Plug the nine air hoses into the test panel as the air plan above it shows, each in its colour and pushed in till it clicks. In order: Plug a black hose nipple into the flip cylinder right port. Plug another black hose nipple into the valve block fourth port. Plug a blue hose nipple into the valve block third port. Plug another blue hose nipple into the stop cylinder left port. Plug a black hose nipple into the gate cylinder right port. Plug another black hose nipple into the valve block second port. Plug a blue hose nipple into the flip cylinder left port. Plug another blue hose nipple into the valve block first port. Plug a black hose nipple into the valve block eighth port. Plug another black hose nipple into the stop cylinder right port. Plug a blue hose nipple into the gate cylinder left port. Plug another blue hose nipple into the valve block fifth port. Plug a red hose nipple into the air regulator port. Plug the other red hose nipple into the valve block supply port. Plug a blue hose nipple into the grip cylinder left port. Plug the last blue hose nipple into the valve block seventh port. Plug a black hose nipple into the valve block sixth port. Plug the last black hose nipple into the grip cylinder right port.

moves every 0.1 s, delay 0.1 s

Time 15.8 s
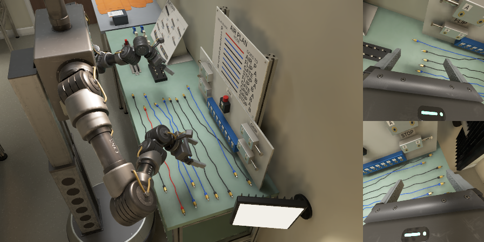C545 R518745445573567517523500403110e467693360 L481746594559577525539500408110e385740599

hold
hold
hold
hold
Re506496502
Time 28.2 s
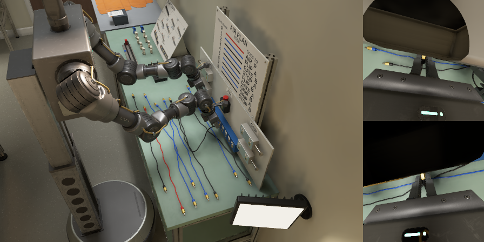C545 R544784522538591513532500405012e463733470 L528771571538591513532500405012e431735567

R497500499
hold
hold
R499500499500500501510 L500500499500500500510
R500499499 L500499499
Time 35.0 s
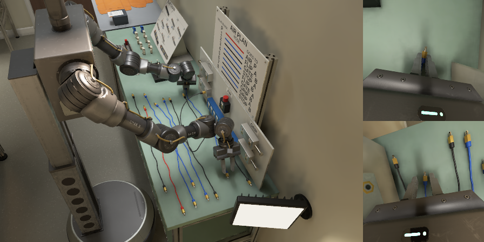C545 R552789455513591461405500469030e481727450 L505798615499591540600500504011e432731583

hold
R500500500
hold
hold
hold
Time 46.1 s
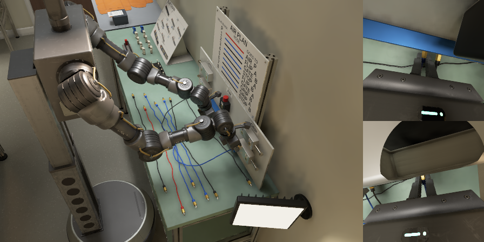C545 R561771474538592513532500405012e466737449 L541785531538592513533500405011e449721553

L497498500500500500500
hold
hold
R499500500500500500510 L499499500500500500511
R500499500 L499499501
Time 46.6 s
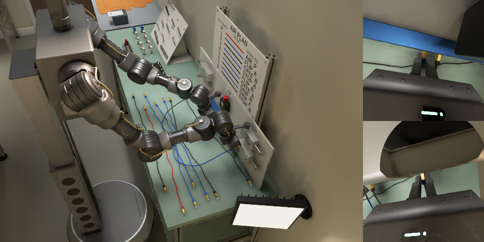C545 R561771474538591513532500405012e465738449 L541785531539591513532500405011e448722553

R498494499 L497495500
R494488498 L494489499
R486483495500501500500 L486481496500499500500
R475482490500502500500 L475475495500498500500
R460487482500504500500 L457473492500496500500
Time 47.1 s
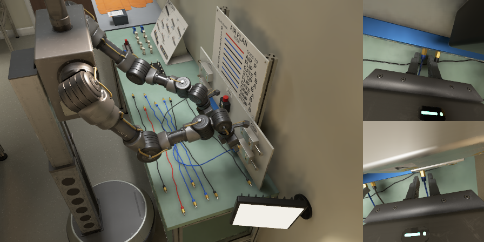C545 R558767473538591513532500405022e464738448 L538781530539591513532500405022e446724554

R448497475500506500500 L444475491500493500500
R443503470500509500500 L436478494501489500500
R448505467500510499500 L436480502501485500500
R467506465500512497500 L445485521500479501500
R489506466499513495540 L459492540500472501508
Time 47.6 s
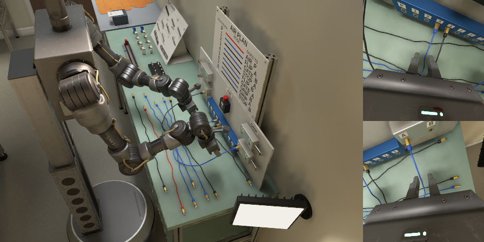C545 R536765461541591509521500402022e446747437 L513769527538591518545500411022e431735563

R510505470499513493540 L475497555500468501500
R522505473499512492540 L486500561500467501500
R528504475500512492540 L491500564499467500500
R529503475500512492540 L492500563499468498500
R528502475500511492540 L491502562498469497500
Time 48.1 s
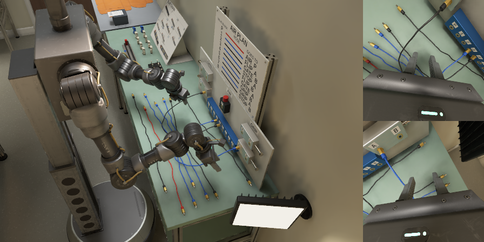C545 R540767446551586499500498400052e443747423 L500767551524591533582499443030e426736578

R528502476499511492540 L492505562498469496500
R528505478499512492527 L492512561499468498500
R529510481499512491500 L495517556500468501500
R528519489499510491500 L500523545501470504500
R525526496499509492500 L505526535501473505500
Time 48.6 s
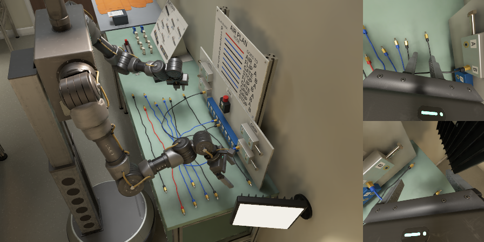C545 R554769436561578487480499402108e451743413 L496771581508592539600495492030e422735589

R521529503498508493500 L508528524501479504500
R518529506498507494500 L510526516500484502500
R515528509498505494500 L511525512500487500500
R513527509499505495500 L511524510500488499500
R510522508499504496500 L509519507501491499500
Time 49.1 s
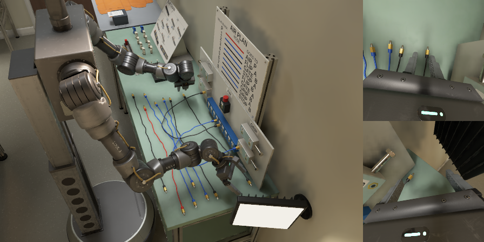C545 R564783436567570476467500405108e459740417 L499783593489592539596500527030e430732584

R508515506499503497500 L506513505501494500500
R504508503 L503506502500497500500
hold
hold
L500500499
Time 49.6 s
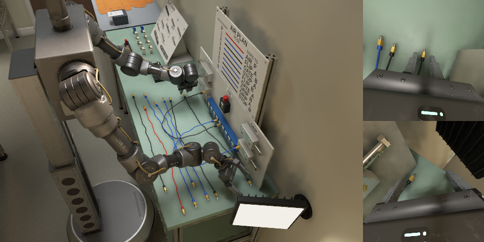C545 R568789438569567473463500407108e462740423 L502789595485591538593500537030e434730580

hold
hold
hold
hold
hold
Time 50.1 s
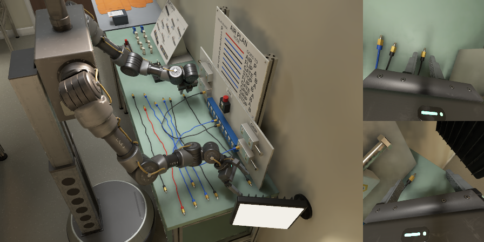C545 R568789438569567473463500407108e462740423 L502789595485591538593500537030e434730580

L499499500
hold
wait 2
R502503501 L501505501500500500495
R504506502 L501510502500501500500
R507509503 L501517502
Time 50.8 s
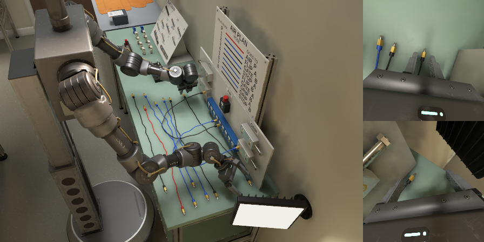C545 R568790438569567473464500407108e462740423 L502790595485591538593500537030e434730580

R508511503 L501520502
R507511502500500499500 L500519501
R504510501 L499514500501501500475
R502508501 L498510501
R502506501
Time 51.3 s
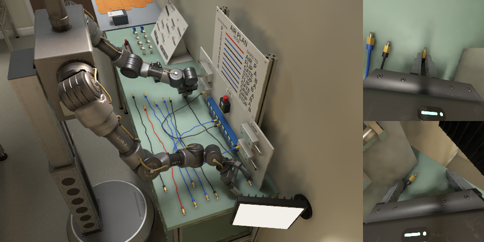C545 R571795439570566473463500407108e464739427 L503796595488592537594498535011e435731577

R501505501
R501503501500500501500
R498503499501500503500
R494503497502500506500
R488503495504500510500
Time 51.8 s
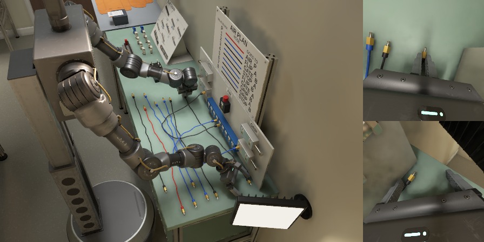C545 R570796439568568474463501407108e465739428 L503796595488592537594498535010e434731577

R484503494505501513500
R479504492506504516500
R476503492506506516500
R473503491505506513500
R471502491503504509500
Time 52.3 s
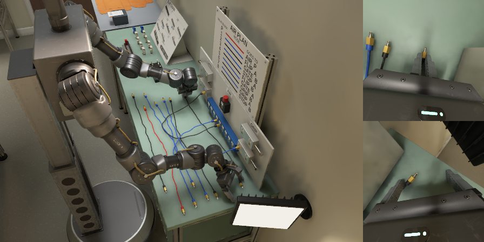C545 R560797436551583478458501409108e461741425 L503796595488592537594498535010e434731577

R470502491502503505500
R471501491501503503500
R479493495501503503500
R490485500501504503460
R500483505501512503460
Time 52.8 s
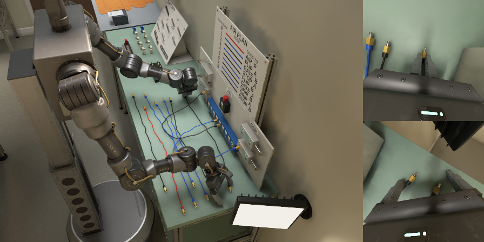C545 R548795431543587478453501411108e452744420 L503796595488592537594498535010e434731577

R505488509501521503460
R508492511502529503460
R509493513503531503460
R508494512502531502460
R507494512502528502466
